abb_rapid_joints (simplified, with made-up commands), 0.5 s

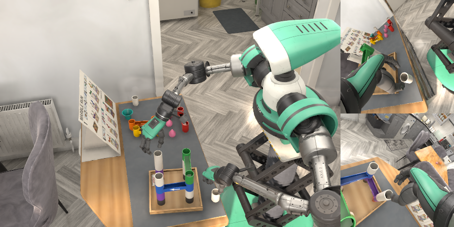R joints 81 26 -68 96 51 -75 38, 570 8 954, 2 0 -100, 90 44 2, 35, tips 15 22 124, 24 72 125, 6 72 125, -10 40 66, -21 39 59. L joints 65 77 -79 131 91 -46 -35, 344 148 824, 0 0 -100, -17 98 0, 46, tips 15 -16 124, 24 -77 125, 6 -78 125, -10 -41 66, -22 -39 59. Torso joints 225. Base. Camera 647 967 1942, -12 -76 -64, -98 19 -4
T_ROB_R: MoveAbsJ [80.5,26.3,-67.6,95.9,51.3,-75.4,38.4], v10, fine, tool0;
T_ROB_R: g_MoveTo 35.2;
T_ROB_R: Set_thumb [15.3,22.1,123.8];
T_ROB_R: Set_index [23.8,72.2,124.9];
T_ROB_R: Set_middle [6.2,72.4,125.0];
T_ROB_R: Set_ring [-9.7,40.1,65.6];
T_ROB_R: Set_little [-21.4,39.3,59.2];
T_ROB_L: MoveAbsJ [64.6,77.1,-78.8,130.6,90.8,-45.9,-35.5], v10, fine, tool0;
T_ROB_L: g_MoveTo 46.2;
T_ROB_L: Set_thumb [14.9,-15.9,124.1];
T_ROB_L: Set_index [23.8,-76.8,125.4];
T_ROB_L: Set_middle [6.2,-77.5,125.3];
T_ROB_L: Set_ring [-9.7,-40.6,65.6];
T_ROB_L: Set_little [-21.6,-39.0,59.2];
Set_torso [225.2];
Set_base [0.0,0.0,0.0];

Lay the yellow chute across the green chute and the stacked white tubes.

T_ROB_R: MoveAbsJ [73.6,46.1,-62.6,96.9,74.6,-63.1,-1.3], v300, fine, tool0;
T_ROB_R: g_MoveTo 38.4;
T_ROB_R: Set_thumb [15.3,20.3,123.9];
T_ROB_R: Set_index [23.5,72.9,125.3];
T_ROB_R: Set_middle [6.2,73.8,125.6];
T_ROB_R: Set_ring [-9.8,39.5,65.0];
T_ROB_R: Set_little [-21.2,39.3,59.5];
T_ROB_L: MoveAbsJ [64.6,77.0,-78.8,130.5,90.7,-46.0,-35.4], v10, fine, tool0;
T_ROB_L: Set_thumb [15.0,-16.3,124.1];
T_ROB_L: Set_index [23.8,-76.9,125.4];
T_ROB_L: Set_middle [6.2,-77.0,125.2];
T_ROB_L: Set_ring [-9.7,-40.6,65.8];
T_ROB_L: Set_little [-21.3,-39.1,58.8];
Set_base [0.0,0.1,0.0];
